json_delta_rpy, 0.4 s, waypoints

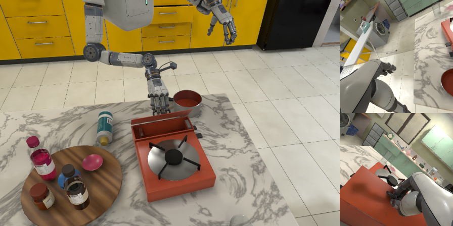R 510 -178 151, 36 -16 -92, 85 -35 39, 0, tips 16 42 123, 20 51 124, 5 52 123, -13 54 121, -28 52 109. L 451 192 351, 0 0 -100, -100 0 0, 96, tips 15 12 123, 21 -106 124, 4 -106 125, -13 -107 122, -28 -104 102. Camera 1134 -696 845, -57 50 -66, 65 76 2

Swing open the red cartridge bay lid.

{"right": {"position": {"x": -0.4, "y": 0.3, "z": 3.7}, "rotation": {"roll": -1.3, "pitch": -3.8, "yaw": 0.1}, "thumb": {"thumb_x": 3.7, "thumb_y": 28.9, "thumb_z": -15.4}, "index": {"index_x": -0.4, "index_y": -13.4, "index_z": -6.5}, "middle": {"middle_x": 0.1, "middle_y": -4.1, "middle_z": -2.1}, "ring": {"ring_x": 0.4, "ring_y": -3.3, "ring_z": -1.6}, "little": {"little_x": 0.2, "little_y": -1.1, "little_z": -0.3}}, "left": {"position": {"x": -0.6, "y": 0.3, "z": 0.1}}}
